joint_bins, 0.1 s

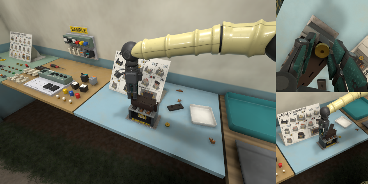R joints 119 6 72 96 -62 -75 -19, 638 209 161, 0 -1 -100, 98 18 0, 34. Torso joints 566. Base. Camera 134 25 579, 76 23 -60, 29 -96 0

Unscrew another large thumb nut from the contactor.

133 126 122 128 134 133 168 77 128 128 128 128
